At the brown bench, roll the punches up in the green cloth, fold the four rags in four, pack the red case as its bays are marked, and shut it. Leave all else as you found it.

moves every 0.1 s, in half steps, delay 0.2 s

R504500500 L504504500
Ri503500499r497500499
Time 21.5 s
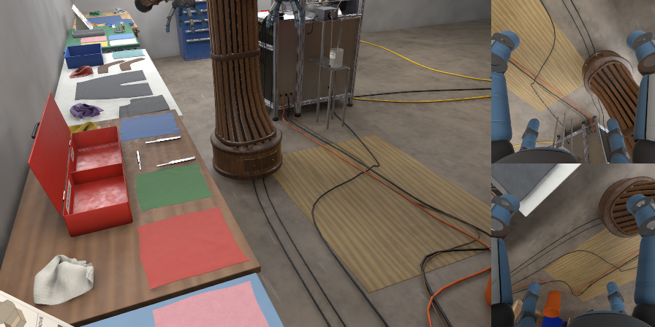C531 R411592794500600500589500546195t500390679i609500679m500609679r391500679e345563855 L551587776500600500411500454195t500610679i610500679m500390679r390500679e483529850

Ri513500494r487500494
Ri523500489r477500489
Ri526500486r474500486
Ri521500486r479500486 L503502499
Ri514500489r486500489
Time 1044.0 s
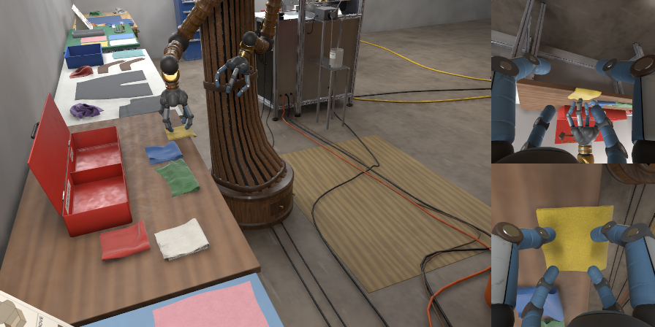C531 R413674644499600499590501457080t500450679i550500679m500550679r450500679e407602748 L471659718457581459590542489099t500560679i559500679m500441679r440500679e527629844

R549484518491500529500t500498500i502500500m500502500r498500500
R547486518489500528500
R543492516489500528500
R534508513491500529500
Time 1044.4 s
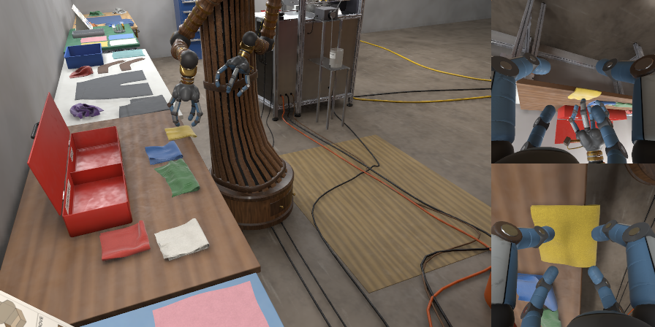C531 R422670647479598492589516457084t500448679i552500679m500551679r448500679e409602753 L471659718457581459590542489099t500560679i559500679m500441679r440500679e527629844

R526522510491500529500
R522530508489500528500
R522530508489500528500
R522530508489500530500
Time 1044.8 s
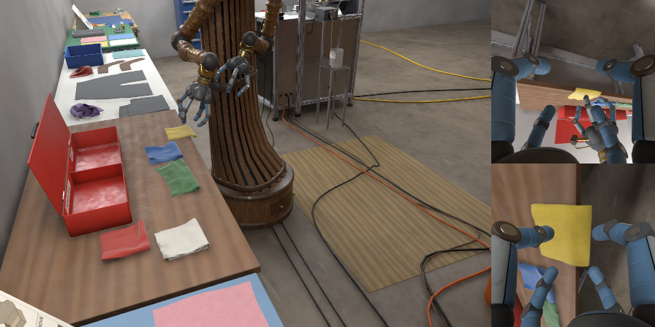C531 R428671650459590485584531455085t500448679i553500679m500552679r448500679e410603752 L471659718457581459590542489099t500560679i559500679m500441679r440500679e527629844

R519530507489500528500
R508530501493500519500
R496530499497500514500
R491532496498500512500
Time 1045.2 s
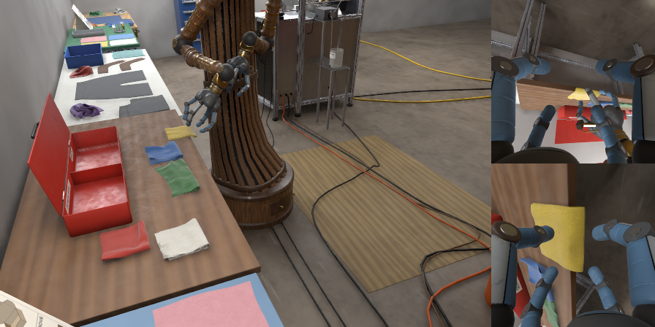C531 R432677651442579479577543452085t500448679i553500679m500552679r448500679e412607748 L471659718457581459590542489099t500560679i559500679m500441679r440500679e527629844

R487528495496500509500
R475514493
R462502488
R458498486
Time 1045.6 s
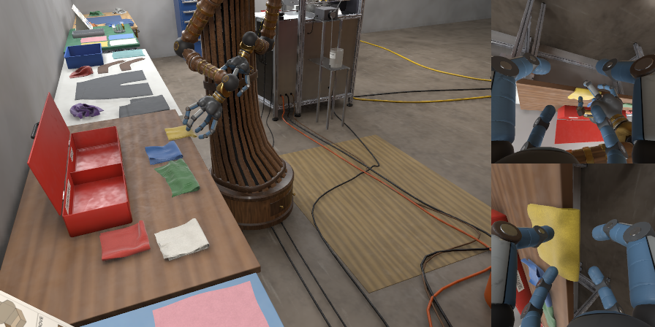C531 R430685650434571476571550451085t500448679i553500679m500552679r448500679e414609745 L471659718457581459590542489099t500560679i559500679m500441679r440500679e527629844

R464496489t500502500i499500500m500499500r501500500
R481492495t500505499i495500499m500494499r506500499
R498488499i497500500m500496500r504500500
R506486502501500498500m500498499r503500499
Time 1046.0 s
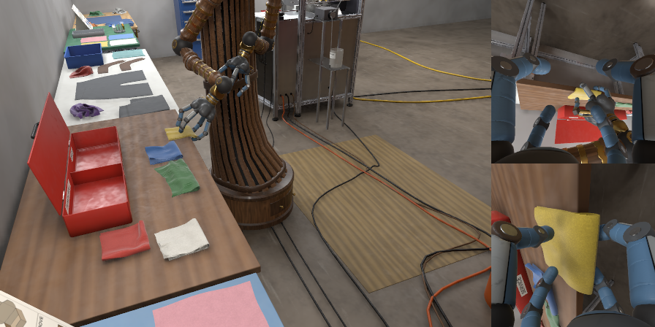C531 R421685647434571476571550450085t500448679i553500679m500552679r448500679e411607746 L471659718457581459590542489099t500560679i559500679m500441679r440500679e527629844

R506486502t500505498i493500498m499493498r507500498
R503486503t500507498i490500497m499490497r510500497
R504490501t500507498i490500497m500490497r509500497
R502494501t500506499i492500498m499491498r508500498
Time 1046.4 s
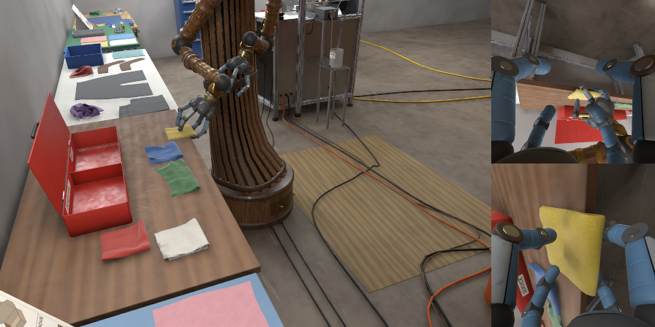C531 R421683647434571476571550451077t500452679i550500679m501549678r452500679e411606747 L471659718457581459590542489099t500560679i559500679m500441679r440500679e527629844

Ri496500500m499494499r504500500
Rt500500501i499500501m499498501r500500501
Rt500494502i506500503m499505502r492500503
Rt500494502i507500503m499506503r492500503
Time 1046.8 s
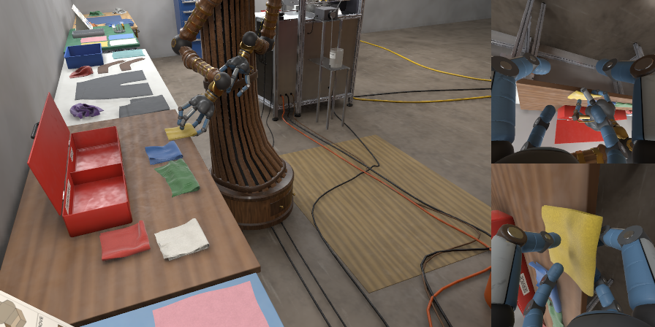C531 R422681647434572476572549451059t500462676i539500676m501540676r464500676e411606747 L471659718457581459590542489099t500560679i559500679m500441679r440500679e527629844

R499498502t500497501i504499502m499504502r496500502
R502494501500500500500t500504500i495500499m499495499r505500499
R504490501t500508498i488500496m499488496r512500496
R504492501
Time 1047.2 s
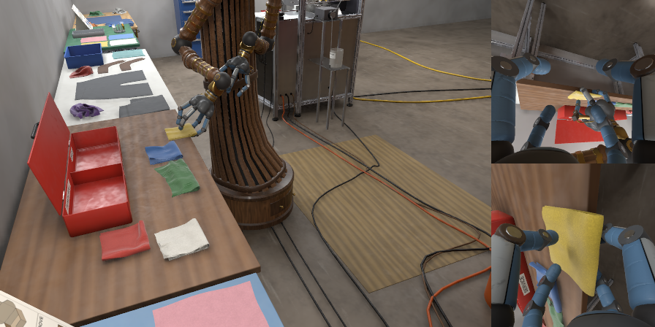C531 R421681647434572476572549451069t500456678i545500679m501545679r457500679e410606747 L471659718457581459590542489099t500560679i559500679m500441679r440500679e527629844

R504494501t500503499i494499498m499494498r504500499
Ri497499500m499497500r501500501
R504496501t500501500m499498500
Rt500502500i497500500m500497500r503500500
